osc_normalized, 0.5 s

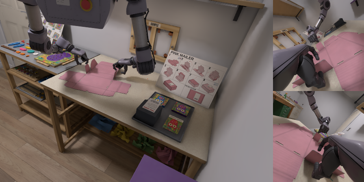R 339 -161 69, 9 33 -94, 26 90 34, 22, tips 15 21 109, 23 72 109, 5 44 74, -11 40 66, -27 38 60. L 397 121 69, -4 -34 -94, 12 93 -35, 22, tips 16 -21 109, 23 -73 110, 5 -44 74, -11 -40 66, -27 -38 59. Base. Camera -785 -241 676, 82 -6 -56, 1 -99 12

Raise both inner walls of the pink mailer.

[-0.471, -0.316, -0.062, -0.182, 0.057, -0.031, 0.23, 0.000, -0.035, 0.034, 0.002, 0.040, 0.043, 0.000, 0.000, 0.000, 0.000, 0.000, 0.000, 0.000, 0.000, 0.000, -0.303, 0.481, -0.061, 0.189, -0.019, 0.030, 0.23, 0.000, 0.033, 0.025, 0.003, -0.036, 0.033, 0.000, 0.000, 0.000, 0.000, 0.000, 0.000, 0.000, 0.000, 0.000, 0.000, 0.000, 0.000]
